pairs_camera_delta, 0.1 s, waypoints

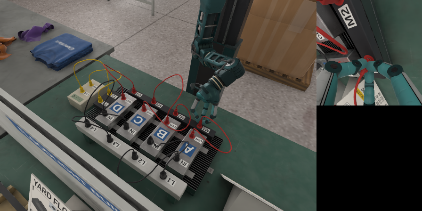R 183 62 834, -17 91 38, 98 11 18, 2, tips 0 -13 150, 2 1 150, -11 6 150. Base. Camera 769, 3 -67 -74

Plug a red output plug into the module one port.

position x=-1 y=+9 z=+6 rotation rx=+0.1 ry=-0.1 rz=+0.1 grip=+23 thumb thumb_x=-1 thumb_y=+27 thumb_z=-18 index index_x=-21 index_y=-13 index_z=-17 middle middle_x=+31 middle_y=-23 middle_z=-30 | base forward=+0 left=+0 turn_left=+0.0
